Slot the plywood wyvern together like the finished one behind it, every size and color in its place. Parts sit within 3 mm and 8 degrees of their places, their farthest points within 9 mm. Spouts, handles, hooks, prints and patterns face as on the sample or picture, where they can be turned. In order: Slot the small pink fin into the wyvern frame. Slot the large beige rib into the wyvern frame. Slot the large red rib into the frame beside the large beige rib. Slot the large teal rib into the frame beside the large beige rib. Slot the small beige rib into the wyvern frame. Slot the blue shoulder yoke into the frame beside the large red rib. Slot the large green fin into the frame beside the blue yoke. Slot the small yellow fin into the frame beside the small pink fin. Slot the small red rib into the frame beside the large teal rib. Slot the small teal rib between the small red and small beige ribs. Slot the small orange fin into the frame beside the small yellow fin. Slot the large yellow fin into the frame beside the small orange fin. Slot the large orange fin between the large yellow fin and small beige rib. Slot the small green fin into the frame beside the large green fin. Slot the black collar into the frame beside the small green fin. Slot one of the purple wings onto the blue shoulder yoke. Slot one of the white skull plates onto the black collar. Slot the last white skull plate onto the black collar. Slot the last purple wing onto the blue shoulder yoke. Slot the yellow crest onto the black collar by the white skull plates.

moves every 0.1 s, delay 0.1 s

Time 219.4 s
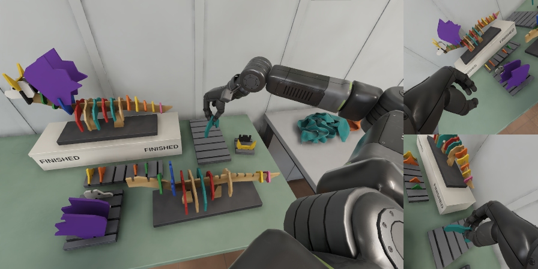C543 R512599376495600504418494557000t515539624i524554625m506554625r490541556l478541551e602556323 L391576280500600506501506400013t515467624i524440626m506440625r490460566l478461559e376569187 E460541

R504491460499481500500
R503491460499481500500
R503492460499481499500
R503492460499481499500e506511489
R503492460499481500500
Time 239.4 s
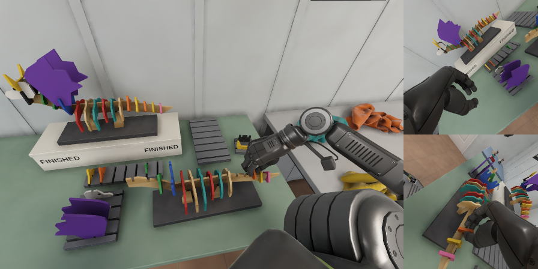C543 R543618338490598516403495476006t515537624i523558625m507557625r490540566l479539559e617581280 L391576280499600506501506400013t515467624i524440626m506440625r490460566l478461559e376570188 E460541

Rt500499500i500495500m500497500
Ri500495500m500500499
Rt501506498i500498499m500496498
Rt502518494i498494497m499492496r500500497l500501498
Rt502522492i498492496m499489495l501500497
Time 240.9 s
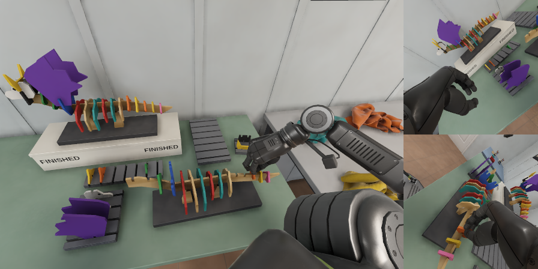C543 R543615338490598516403494476000t516543623i523551624m507552624r491541558l479541552e618580281 L391576280499600506501506400013t515467624i524440626m506440625r490460566l478461559e376570188 E460541

Rt502522489i498491496m499490494l500501499
Rt502519491i498492497m500492496r499501499
Rt502516493i499492497r500502499
Rt502517492i498491496m499494497r500501500
Rt502518492i498490496m500493497
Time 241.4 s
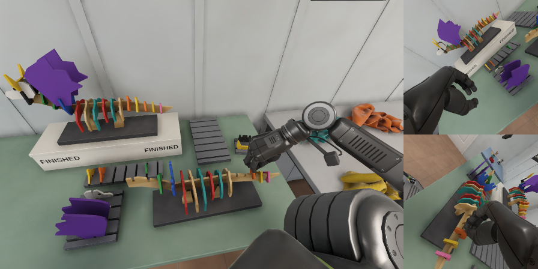C543 R543614338490598516403494476000t516546622i524552624m505549623r490543556l478542551e618580281 L391576280499600506501506400013t515467624i524440626m506440625r490460566l478461559e376570188 E460541

Rt502519491m500493496
Rt502520490i498489495m499492495
R499499500t502519491m499493496
R499498500t501509496i498495498m500499499r500499502l500499501
R499497501499500500500t500493501i500504500m502508502r500499504l501498505
R499497503494501499500t499485502i500509501m500513503r500499506l501498508
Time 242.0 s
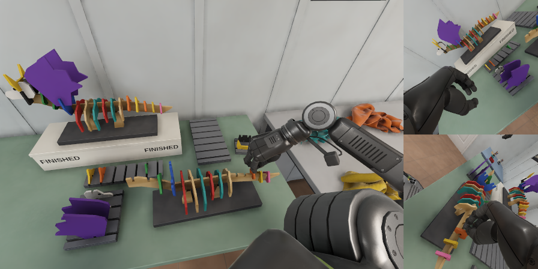C543 R543614338490598516403494476000t516547622i524553625m505548622r490542557l478541551e618580282 L391576280500600506501506400013t515467624i524440626m506440625r490460566l478461559e376570188 E460541

R498498506489501498500t499486502m500512503r500499505
R498499507487501497500i500506501m501507502r500500502
R498499507487501497500r500500502l500500502
R498498506488501497500t500499501i499500500r500500502
R498498506490501498500
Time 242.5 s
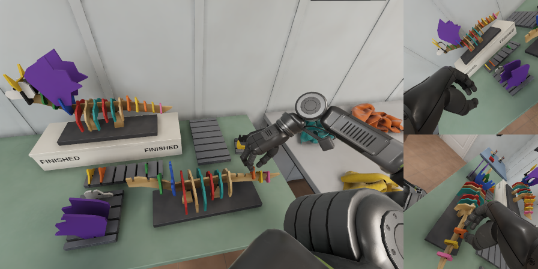C543 R543613340495600496403494479013t515533624i524561626m506561625r490541563l479539559e617574293 L391576280499600506501506400013t515467624i524440626m506440625r490460566l478461559e376570188 E460541

R499499503494501498500r500500502
hold
R499499500500500500500r500499501
R499499500
hold
R499501500498500500500
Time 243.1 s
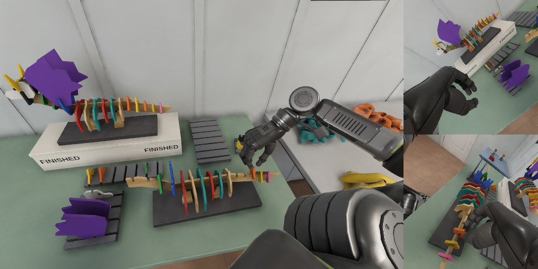C543 R543613341496599489402494480013t515533625i524561625m506561625r490540566l479539560e616572296 L391576280499600506501506400013t515467624i524440626m506440625r490460566l478461559e376570188 E460541

R500505499495500499500
R500508499
R500511498498500500500e499503500
R499511498e500504498
R499508498t500502500i500499500m500499500e500503498
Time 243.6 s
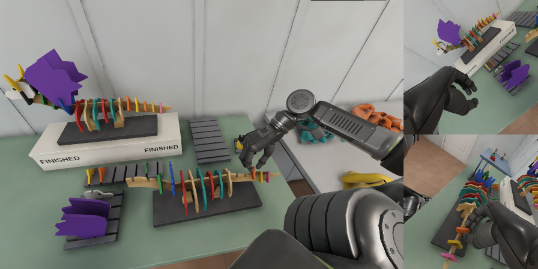C543 R543617340497599483402494480013t515533625i524561625m506561625r490540566l479539560e616572297 L391577280500600506501506400013t515467624i524440626m506440625r490460566l478461559e376570188 E460541

R499505499t500506500i500495500m500495500
hold
R499501500t500506500i500495500m500494500
Rt500501500i500498500m500494500
R500499498503500500500t500503499m500496499
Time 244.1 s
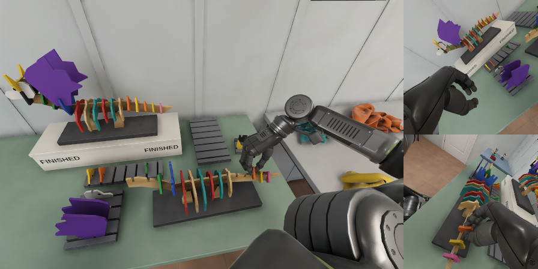C543 R543619340497599484402493480004t515537625i524557626m506555626r490540566l479539560e616573297 L391577280499600506501506400013t515467624i524440626m506440625r490460566l478461559e376570188 E460541

R500499497507500501500t501512495i499494497m500496497r500500499l500500499
R500500496510500502500t502522492i498489496m499492495r500500497l500500497
R500500495510500502500t503527489i497487495m499490494l501500497
R500501496507500501500t503525489m499489494r500500497
R500503498r500500497l501501497
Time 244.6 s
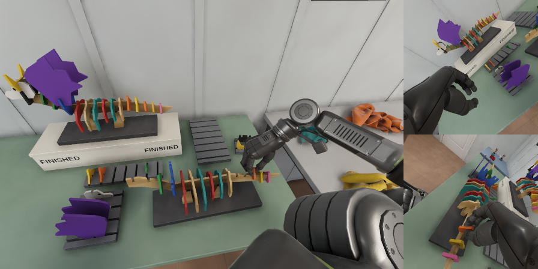C543 R543619339494600497402494479000t514540624i524555625m507555625r490540563l479539557e617575289 L391577280500600506501506400013t515467624i524440626m506440625r490460566l478461559e376570188 E460541

R499505499501500500500m498488493
R499506499r500500497
R500506500r500500497l500500498
R500505500
hold
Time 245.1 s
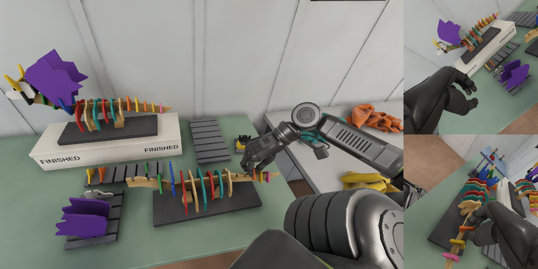C543 R543620339494600499402494479000t514539624i523555625m504554624r490540559l479540554e617576289 L391577280500600506501506400013t515467624i524440626m506440625r490460566l478461559e376570188 E460541

Rm501489495r500501498l500501498
hold
Rt503516494i499492497m501493497r500501499l500500499
R500501500t501504499i500498499m500498499r500499501l500499501
R500499500t500499500i500501500m499500500
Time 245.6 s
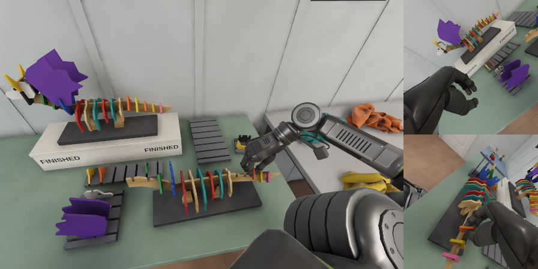C543 R543620339494600500402494479001t514539624i523555625m505555625r491541557l478541552e618576289 L391577280500600506501506400013t515467624i524440626m506440625r490460566l478461559e376570188 E460541

Rt500498500i499501500m499501500
R499499500t500498500i499502500m499501499
R499498500t500498500i500502500m499502499
R499496500t500497500i500504500m499503500
R499492501i500503500m500503500
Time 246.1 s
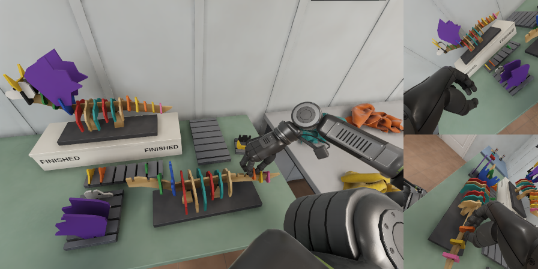C543 R543620338494600499402494479007t514536624i523558626m504558624r491540558l478540553e617575289 L391576280499600506501506400013t515467624i524440626m506440625r490460566l478461559e376570188 E460541

R499489501m501501500r500500502l501500502
R499486501t501499500m502500500l500500503e499502502
R498484501t501499500i501500500m502500501r500501505
R496485501m502501501r500500504
R493488499l500500502
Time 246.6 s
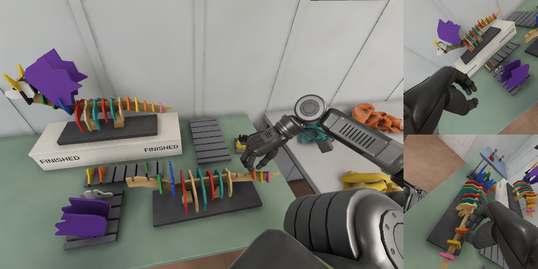C543 R543613339494600499402494479011t514534624i523560626m505560625r491540562l478540555e617575290 L391576280499600506501506400013t515467624i524440626m506440625r490460566l478461559e376570188 E460541

R491494498r499500502
R491498499r499500502
R494502499l500500502
R497504500r500500502
R499507500
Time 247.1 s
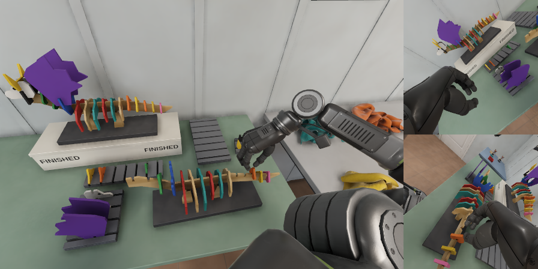C543 R540612338494600499402494479012t514533624i524560626m506560626r490540565l478540558e617574292 L391576280500600506501506400013t515467624i524440626m506440625r490460566l478461559e376570188 E460541

R500508500l501500501
R500508500
R499509500t501500500
Rt503499501l500499501
hold
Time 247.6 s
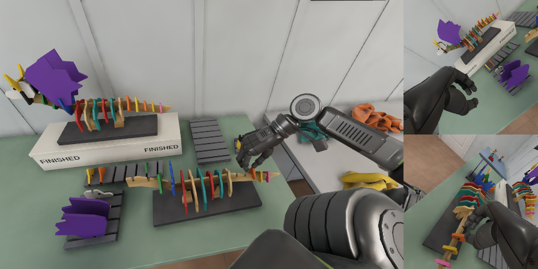C543 R539614339494600500402494479011t512534624i524560626m506560626r490540566l479540559e617574292 L391576280499600506501506400013t515467624i524440626m506440625r490460566l478461559e376570188 E460541

Rt504499501
Rt505498501
hold
R500506499t506498501
R500503498
R500502498
R501502499t506498502e499505498
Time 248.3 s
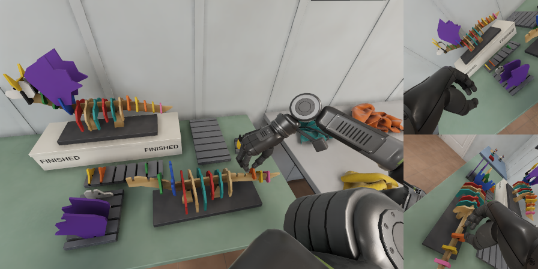C543 R540614339494600500402494479012t514534624i524560626m506560626r490540566l478539560e617574292 L391576280500600506501506400013t515467624i524440626m506440625r490460566l478461559e376570188 E460541

R502504499
R501505499
R500506498t505496501
hold
Rt506495501
Rt506495501
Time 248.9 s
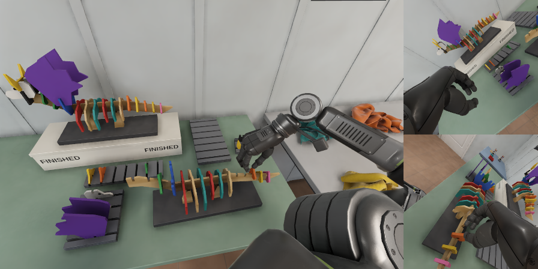C543 R540614339494600500402494479011t514535624i524560626m506560626r490540566l478539560e617575292 L391576280500600506501506400013t515467624i524440626m506440625r490460566l478461559e376570188 E460541

hold
Rt503496501
Rt501496501
Rt500496501
Rt499496501
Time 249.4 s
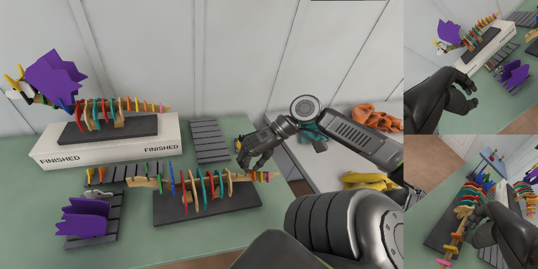C543 R540615338494600499402494479013t519533625i524560626m506560626r490540566l478539560e617575291 L391576280500600506501506400013t515467624i524440626m506440625r490460566l478461559e376570188 E460541

Rt498497501
Rt498497500
Rt498497500
Rt498497500
R500503501t497497501
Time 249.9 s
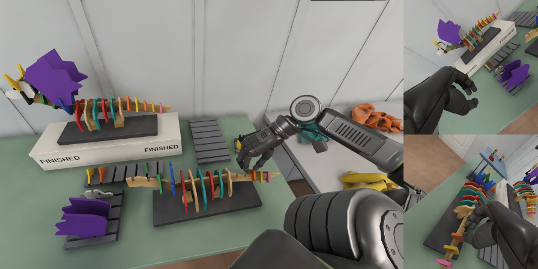C543 R540615338494600499402494479013t517532624i524560626m506560626r490540566l478539560e617575291 L391576280500600506501506400013t515467624i524440626m506440625r490460566l478461559e376570188 E460541

R500506501
R500508501t497497501
R500509501t498498500
R500508501
hold
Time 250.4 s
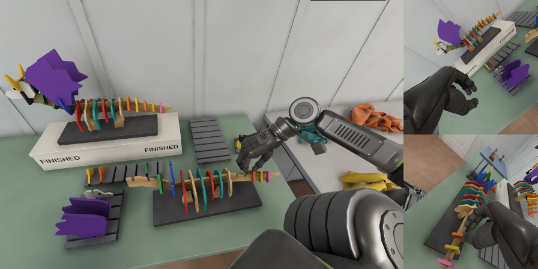C543 R540617339494600499402494479012t515533624i524560626m506560626r490540566l478539560e617575291 L391576280500600506501506400013t515467624i524440626m506440625r490460566l478461559e376570188 E460541

hold
Rt498497501
hold
R500502501
R500495501
R499486501
R498471501t499499500
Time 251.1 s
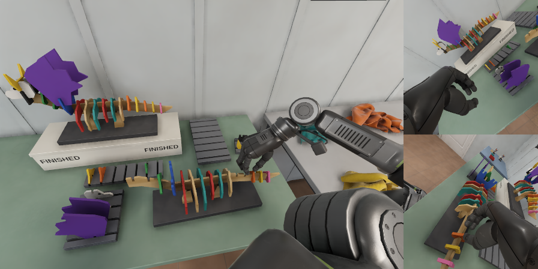C543 R540615338494600499402494479015t514531625i524560626m506560626r490540566l478539560e617574291 L391576280500600506501506400013t515467624i524440626m506440625r490460566l478461559e376570188 E460541

R495461500t501502500e498499508
R489463501
R481471502
R471480503
R462486504
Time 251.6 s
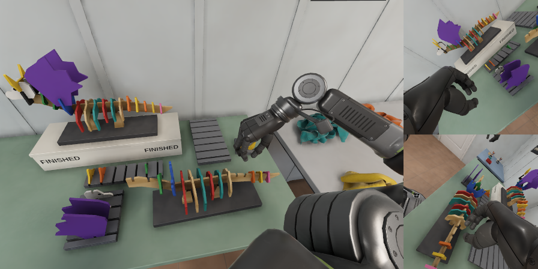C543 R533599339494600499402494479013t515533625i524560626m506560626r490540566l478539560e615571300 L391577280499600506501506400013t515467624i524440626m506440625r490460566l478461559e376570188 E460541

R453494504
R447500504
R445505504
R444508505
R444509505500501501500
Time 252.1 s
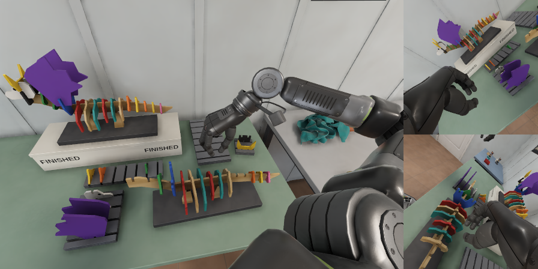C543 R506599341495600498402495479013t515533625i524560626m506560626r490540566l478539560e603557322 L391577280499600506501506400013t515467624i524440626m506440625r490460566l478461559e376570188 E460541

R444509505
R445508505e455475536
R444508504e452475533
R444508505
R444509505
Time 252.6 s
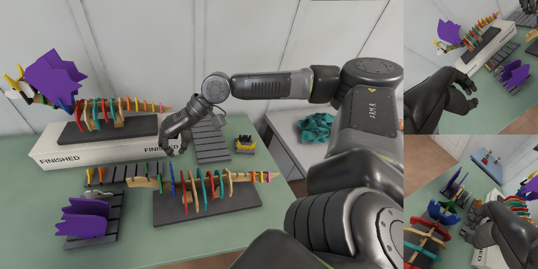C543 R477604343495600498402494480013t515533625i524560626m506560626r490540566l478539560e578543340 L391576279500600506501506400013t515467624i524440626m506440625r490460566l478461559e376570188 E460541

R444508505501501501500
R444508505
R445508505
R445508505e442499509
R445508505e443501505
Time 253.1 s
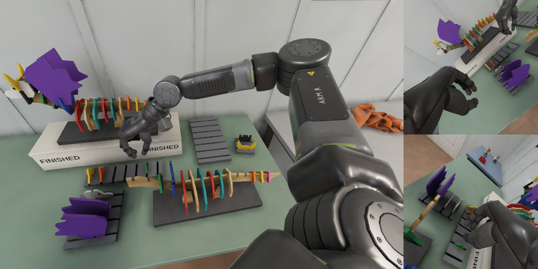C543 R448608345495600498402494480013t515533625i524560626m506560626r490540566l478539560e548541348 L391576280500600506501506400013t515467624i524440626m506440625r490460566l478461559e377570188 E460541

R445508505
R445508505
R446508505
R447510506501501500500
R449512506e446518486
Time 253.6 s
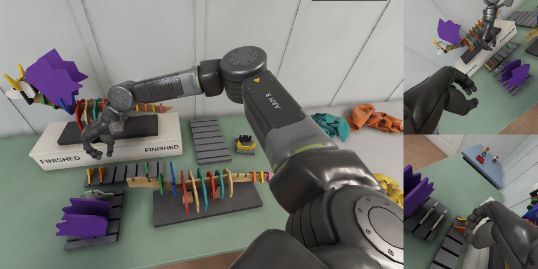C543 R419614348495600499402495481013t515533625i524560626m506560626r490540566l478539560e519547346 L391577279500600506501506400013t515467624i524440626m506440625r490460566l478461559e377570188 E460541

R455517505500501501500e451522484
R462522504
R475529503
R485532503
R495529503
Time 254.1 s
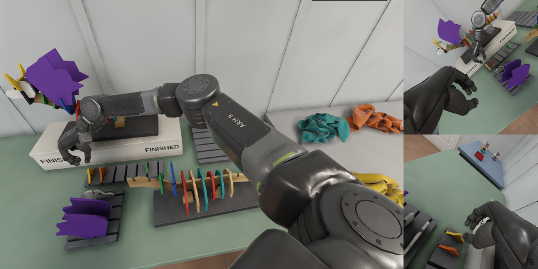C543 R401626349495600498402494481013t515533625i524560626m506560626r490540566l478539560e500561338 L391577279500600506501506400013t515467624i524440626m506440625r490460566l478461559e377570188 E460541

R500522502
R502512501
hold
hold
hold
hold
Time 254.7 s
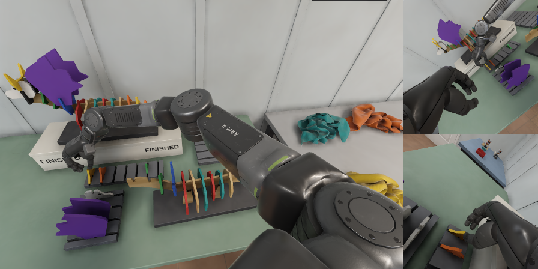C543 R401633350494600499402494482013t515533625i524560626m506560626r490540566l478539560e499565337 L391577279500600506501506400013t515467624i524440626m506440625r490460566l478461559e377570188 E460541

hold
R503498500
R504498499
hold
R502499499
hold
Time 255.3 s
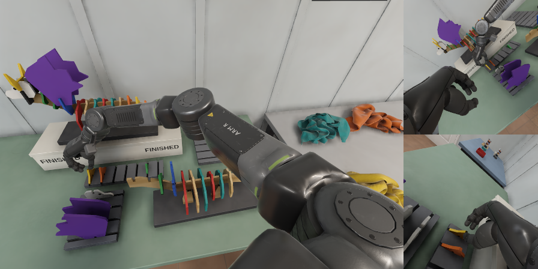C543 R401633349494600499402494482013t515533625i524560626m506560626r490540566l478539560e500565337 L391577279500600506501506400013t515467624i524440626m506440625r490460566l478461559e377570188 E460541

hold
R501507501
R501515503500501500500
R502518502
R501515501t500504500i500497500m500497500
R501510500t500506500i500494500m500494500e496505496
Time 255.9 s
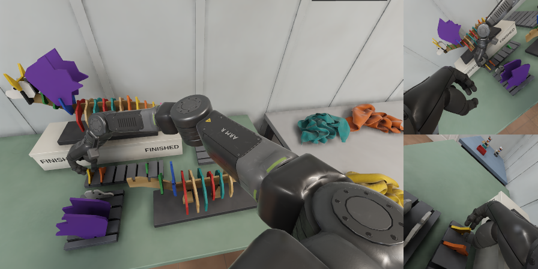C543 R401640350494600499402494483012t515533625i524560626m506560626r490540566l478539560e498570335 L391577279500600506501506400013t515467624i524440626m506440625r490460566l478461559e377570187 E460541

R501504499t500506500
Rt500506500i500494500m500494500
R502497500t500503499i500498499m500499499
R502494500t502512496i499495498m500495497r500501498l501501498
R502489500t503521491i497491496m499491495r500500497l501500497
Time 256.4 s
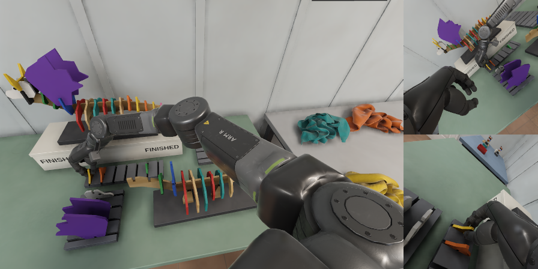C543 R401640350494600499402494482003t515538625i524555626m507555626r490540566l479539560e498569335 L391577279500600506501506400013t515467624i524440626m506440625r490460566l478461559e377570188 E460541

R502479500t504526488i497488495m499488494
R503469500t503525489r500500497l501500497
R510464501i497486494m499487493r500500497
R519464503l501501497e521472514
R532467506r500500497
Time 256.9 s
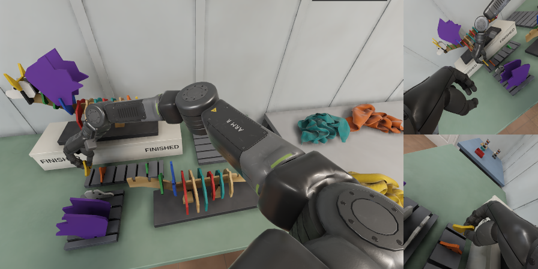C543 R405626351494600499402494482000t515540624i524555625m507555625r490540561l479539555e504559341 L391577279500600506501506400013t515467624i524440626m506440625r490460566l478461559e377570188 E460541

R542472507500499500500
R550480507i497487495r500501497l500500498
R554485508e550485514
R555488507e551487510
R555488506r500501498l500501499e552489506
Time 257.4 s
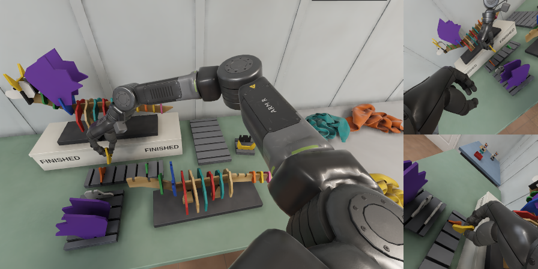C543 R430615355494600499402494482000t515540624i524555626m507555625r490540558l479540553e529548348 L391576279500600506501506400013t515467624i524440626m506440625r490460566l478461559e377570187 E460541

R556488505e552492503
R556488504e552495499
R555489501r499501499l500501499e552498496
R554487500500499500500e551497491
R555490498
